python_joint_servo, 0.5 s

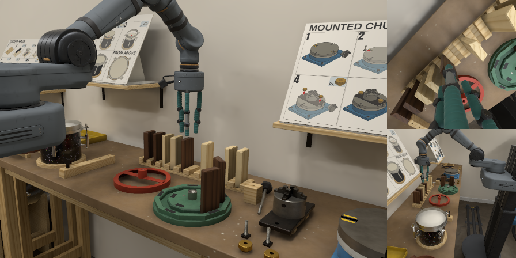R joints -2 7 46 86 -15 56 -19, 641 -29 161, -1 0 -100, 0 -100 0, 41. Torso joints 876. Base. Camera -251 -704 414, 79 58 -22, 59 -81 1
arm.servo_j([-0.041, 0.125, 0.807, 1.499, -0.263, 0.984, -0.340])
arm.gripper.move(0.041)
torso.move(0.876)
base.move(0.000, 0.000, 0.000)

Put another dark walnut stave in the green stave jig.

arm.servo_j([-0.047, 0.133, 0.893, 1.514, -0.230, 0.865, -0.308])
arm.gripper.move(0.019)
